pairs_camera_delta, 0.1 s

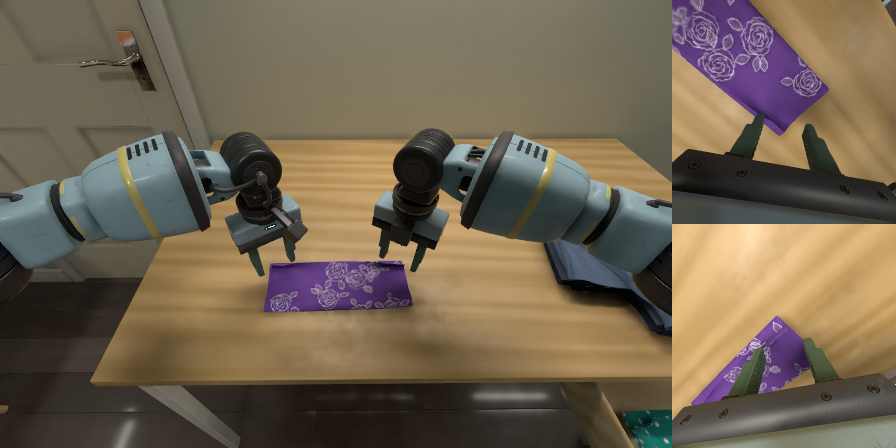R 118 63 568, -3 73 68, 86 36 -35, 51. L -113 69 564, 3 73 68, -84 38 -38, 51. Base. Head 0 46. Camera 1284, 0 -70 -72

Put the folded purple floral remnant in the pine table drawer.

R: position x=+0 y=+4 z=-4 rotation rx=+1.0 ry=-7.4 rz=-5.4 grip=+4 | L: position x=-1 y=+5 z=-5 rotation rx=+1.5 ry=+7.0 rz=+5.0 grip=+4 | base forward=+0 left=+0 turn_left=+0.0
